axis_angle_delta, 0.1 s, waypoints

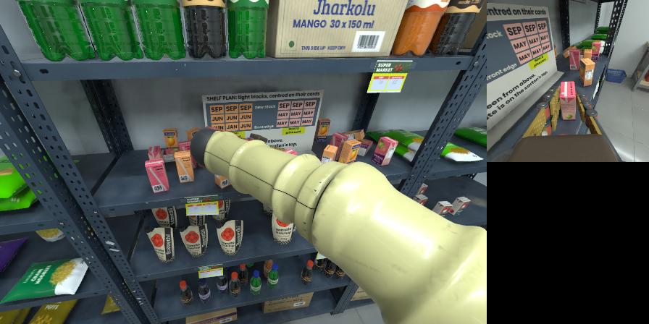R 549 -35 87, 45 -78 -43, -87 -50 -1, 33. Base. Head -10 32. Camera 62 177 396, 83 -15 -53, -17 -98 0

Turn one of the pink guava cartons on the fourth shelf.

position: 0.0 0.0 -0.2; rotation: -0.09 0.35 0.93 0.5; gripper: 4.8
base: -0.1 0.0 0.0
head: -0.1 0.1
